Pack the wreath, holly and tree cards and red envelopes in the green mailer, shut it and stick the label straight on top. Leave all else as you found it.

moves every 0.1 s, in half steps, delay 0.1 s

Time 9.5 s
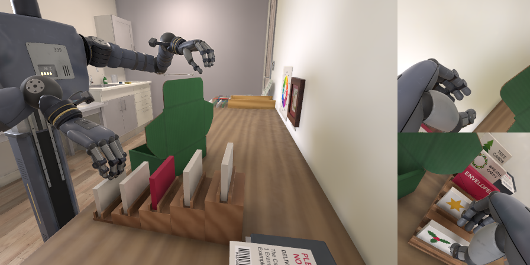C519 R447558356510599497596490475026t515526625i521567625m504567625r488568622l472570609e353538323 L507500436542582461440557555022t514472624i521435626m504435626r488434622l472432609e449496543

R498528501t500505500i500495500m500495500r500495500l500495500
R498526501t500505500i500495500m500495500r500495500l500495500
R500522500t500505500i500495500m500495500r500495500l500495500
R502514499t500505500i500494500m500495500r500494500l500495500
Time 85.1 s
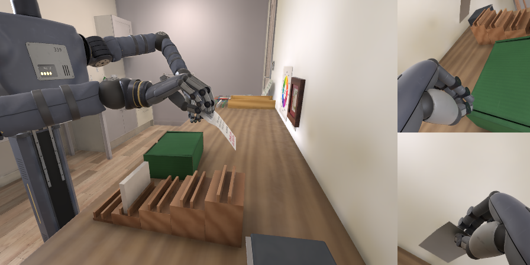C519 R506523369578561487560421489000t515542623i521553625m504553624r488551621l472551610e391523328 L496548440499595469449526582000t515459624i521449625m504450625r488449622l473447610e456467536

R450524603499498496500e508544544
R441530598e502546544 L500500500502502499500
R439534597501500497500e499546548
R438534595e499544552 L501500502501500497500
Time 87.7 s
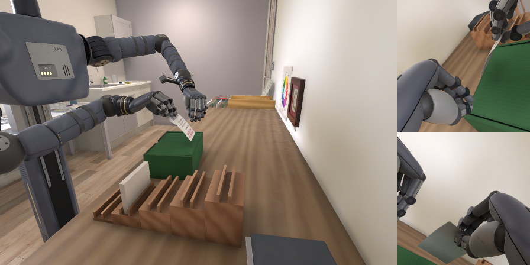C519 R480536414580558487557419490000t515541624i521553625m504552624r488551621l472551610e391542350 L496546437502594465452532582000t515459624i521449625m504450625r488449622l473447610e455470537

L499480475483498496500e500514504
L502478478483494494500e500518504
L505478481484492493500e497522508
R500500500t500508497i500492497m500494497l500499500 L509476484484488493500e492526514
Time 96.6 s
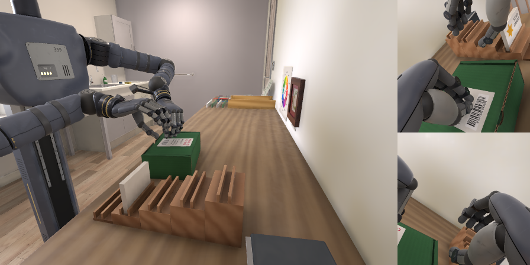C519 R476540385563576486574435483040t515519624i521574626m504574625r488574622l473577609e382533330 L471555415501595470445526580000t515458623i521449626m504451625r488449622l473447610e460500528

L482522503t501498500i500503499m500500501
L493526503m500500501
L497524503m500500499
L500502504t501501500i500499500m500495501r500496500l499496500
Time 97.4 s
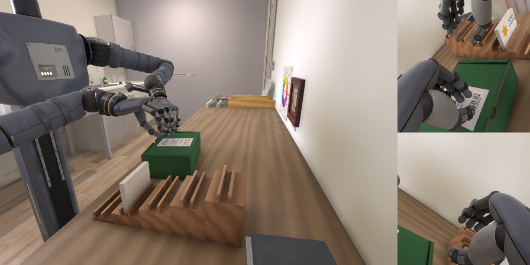C519 R477540384563577486575436483040t515519624i521574626m504574625r488574622l473577609e382532329 L471550419503596472444525579021t515471625i521436626m504435626r488437621l472434610e458497532

L534452581512486491500l501496500
L537460591512484491500
L538464586512484493500
L528472566510488494500r500499500
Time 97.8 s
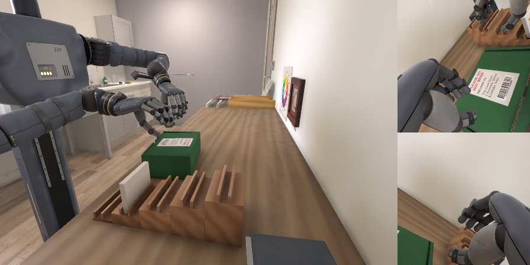C519 R476540385563576486575436484040t515519624i521574626m504574625r488574622l473577609e382532329 L479541437511598481436522574026t515473624i521433626m504432625r488433622l473430610e449489544

L518482542507494495500
L510492520
L504496505502498499500
L500500500
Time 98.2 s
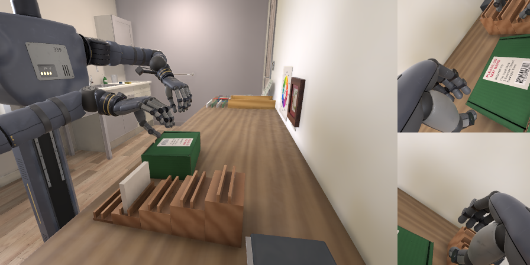C519 R476540385563576486575436483040t515519624i521574626m504574625r488574622l473577609e382532329 L482538443514598484434521573026t515473624i521433626m504432625r488432622l473430610e445487548

hold
hold
hold
R498500501
R496500500
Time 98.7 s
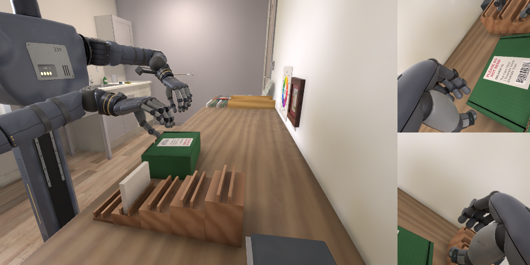C519 R476540385563576486575436483040t515519624i521574626m504574625r488574622l473577609e382532329 L481538443514598485434521573026t515473624i521433626m504432625r488432622l473430610e445487548

R496500500
hold
hold
hold
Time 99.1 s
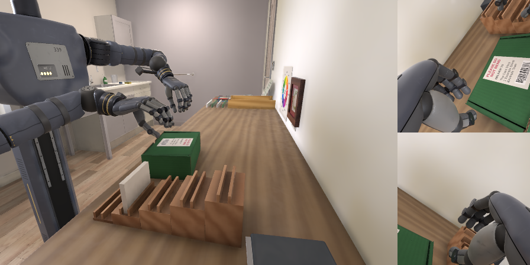C519 R476540385563576486575436483040t515519624i521574626m504574625r488574622l473577609e382532329 L481538443514598485434521573026t515473624i521433626m504432625r488432622l473430610e445487548

hold
hold
hold
hold
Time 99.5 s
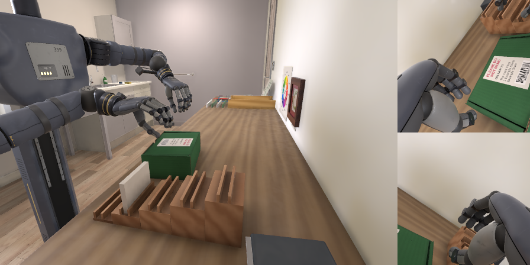C519 R476540385563577486575436483040t515519624i521574626m504574625r488574622l473577609e382532329 L481538443514598485434521573026t515473624i521433626m504432625r488432622l473430610e445487548

hold
hold
hold
hold
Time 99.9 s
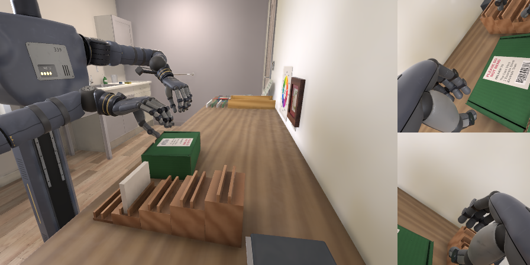C519 R476540385563577486575436483040t515519624i521574626m504574625r488574622l473577609e382532329 L481538443514598485434521573026t515473624i521433626m504432625r488432622l473430610e445487548

done
